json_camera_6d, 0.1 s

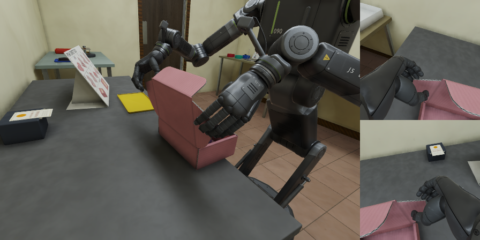R -115 -126 651, 14 96 -24, -99 14 -4, 36, tips 15 21 124, 21 72 125, 4 72 125, -13 73 122, -27 75 109. L 58 -7 418, -56 48 67, 46 -50 74, 36, tips 15 -21 124, 21 -73 126, 4 -72 126, -12 -73 121, -27 -75 109. Base. Camera 1143, 5 -90 -43
{"right": {"position": [-0.115, -0.126, 0.651], "rotation": [0.004, -0.238, -0.971, -0.990, 0.138, -0.038], "gripper": 0.036, "thumb": [0.015, 0.021, 0.124], "index": [0.021, 0.072, 0.125], "middle": [0.004, 0.072, 0.125], "ring": [-0.013, 0.073, 0.122], "little": [-0.027, 0.075, 0.109]}, "left": {"position": [0.058, -0.007, 0.418], "rotation": [-0.691, -0.721, -0.052, 0.461, -0.495, 0.736], "gripper": 0.036, "thumb": [0.015, -0.021, 0.124], "index": [0.021, -0.073, 0.126], "middle": [0.004, -0.072, 0.126], "ring": [-0.012, -0.073, 0.121], "little": [-0.027, -0.075, 0.109]}, "base": [0.000, 0.000, 0.000]}

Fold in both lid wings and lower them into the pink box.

{"right": {"position": [-0.116, -0.126, 0.651], "rotation": [0.003, -0.238, -0.971, -0.990, 0.138, -0.037], "gripper": 0.032, "thumb": [0.015, 0.024, 0.124], "index": [0.021, 0.070, 0.125], "middle": [0.004, 0.069, 0.125], "ring": [-0.013, 0.070, 0.122], "little": [-0.027, 0.072, 0.109]}, "left": {"position": [0.057, -0.007, 0.418], "rotation": [-0.691, -0.721, -0.051, 0.463, -0.495, 0.735], "gripper": 0.033, "thumb": [0.015, -0.023, 0.125], "index": [0.021, -0.070, 0.126], "middle": [0.004, -0.069, 0.126], "ring": [-0.012, -0.070, 0.121], "little": [-0.027, -0.073, 0.109]}, "base": [0.000, 0.000, 0.000]}
